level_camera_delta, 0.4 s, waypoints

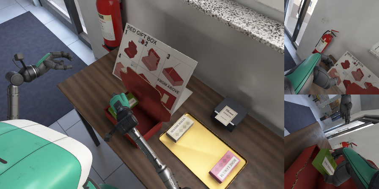R -112 815 513, 21 83 52, -66 -27 70, 54, tips 15 12 124, 24 81 125, 6 81 125, -10 43 56, -22 41 51. L -342 673 651, 94 31 11, 13 -2 -99, 37, tips 15 -21 125, 23 -73 125, 6 -73 126, -10 -40 66, -21 -39 60. Base. Camera 925, -3 82 57, 100 3 0

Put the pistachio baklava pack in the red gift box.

R499565515508501505486t501526495i499487499m499488497r499499501l500500500 L500500500500500500501t500500500i500500500m500500499r500500500l500500499
